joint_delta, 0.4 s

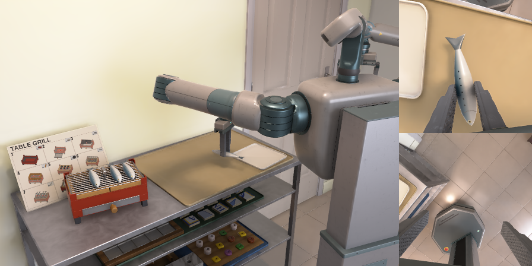R joints 120 67 -90 132 -62 102 -72, 394 -331 369, 0 0 -100, -64 -77 0, 128. L joints 94 39 -112 110 -94 70 -69, 564 195 84, 1 0 -100, -65 76 0, 32. Torso joints 787. Base. Camera -904 812 873, 87 -29 -40, -32 -95 -1

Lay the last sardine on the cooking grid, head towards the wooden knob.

R500500498501498499500500 L545665489544521531669498 T501 B500500500
